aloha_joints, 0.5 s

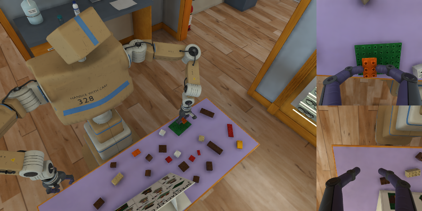R joints 111 53 -126 124 -67 -1 67, 311 -340 862, 0 0 -100, 0 100 0, 43, tips 0 -30 146, 0 30 147. L joints 78 64 -107 103 -63 -12 -136, 311 421 758, 0 0 -100, 12 -99 0, 25, tips 0 22 130, 0 -20 130. Torso joints 484. Base. Camera 769 -139 1861, -47 36 -80, 59 81 2
[1.368, 1.126, -1.860, 1.797, -1.101, -0.203, -2.380, 0.20, 0.000, 0.022, 0.130, 0.000, -0.020, 0.130, 1.935, 0.920, -2.193, 2.158, -1.168, -0.018, 1.170, 0.34, 0.000, -0.030, 0.146, 0.000, 0.030, 0.147, 0.484, 0.000, 0.000, 0.000]

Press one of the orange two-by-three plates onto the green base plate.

[1.368, 1.127, -1.860, 1.800, -1.102, -0.204, -2.378, 0.08, 0.000, 0.004, 0.120, 0.000, 0.006, 0.114, 1.936, 0.923, -2.193, 2.162, -1.168, -0.020, 1.172, 0.35, 0.000, -0.030, 0.146, 0.000, 0.030, 0.147, 0.484, -0.004, -0.004, 0.016]
